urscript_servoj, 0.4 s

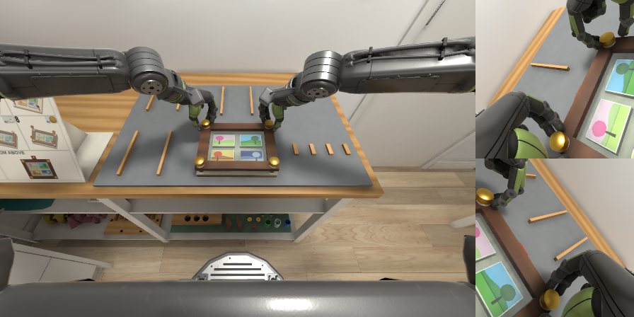R joints 115 38 -118 111 73 -48 57, 501 -98 72, -1 -1 -100, 91 42 -1, 30, tips 15 24 124, 23 69 125, 6 69 125, -10 40 65, -21 39 60. L joints 112 41 -114 109 80 -45 39, 502 98 73, -1 1 -100, -82 57 1, 30, tips 15 -25 125, 24 -69 126, 7 -70 126, -10 -41 65, -21 -38 59. Torso joints 312. Base. Head 0 54. Camera 95 0 451, 59 0 -81, 0 -100 0
servoj([2.0102, 0.6693, -2.0569, 1.9370, 1.2813, -0.8417, 0.9884]) # right
rq_move(176) # right
set_thumb([0.015, 0.024, 0.124]) # right
set_index([0.023, 0.069, 0.125]) # right
set_middle([0.006, 0.069, 0.125]) # right
set_ring([-0.010, 0.040, 0.065]) # right
set_little([-0.021, 0.039, 0.060]) # right
servoj([1.9533, 0.7151, -1.9928, 1.8950, 1.3965, -0.7924, 0.6849]) # left
rq_move(176) # left
set_thumb([0.015, -0.025, 0.125]) # left
set_index([0.024, -0.069, 0.126]) # left
set_middle([0.007, -0.070, 0.126]) # left
set_ring([-0.010, -0.041, 0.065]) # left
set_little([-0.021, -0.038, 0.059]) # left
set_torso([0.312])
set_base([0.000, 0.000, 0.0000])
set_head([-0.0025, 0.9422])

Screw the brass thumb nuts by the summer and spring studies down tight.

servoj([1.8492, 0.7464, -1.8812, 1.7678, 1.7594, -0.7842, -0.0189]) # right
set_middle([0.006, 0.070, 0.124]) # right
set_ring([-0.010, 0.040, 0.066]) # right
set_little([-0.021, 0.039, 0.059]) # right
servoj([1.9126, 0.6086, -1.9138, 1.9584, 1.1250, -1.1817, 1.4338]) # left
rq_move(177) # left
set_middle([0.007, -0.069, 0.126]) # left
set_little([-0.021, -0.039, 0.059]) # left
set_base([0.000, 0.000, 0.0004])
set_head([-0.0001, 0.9415])
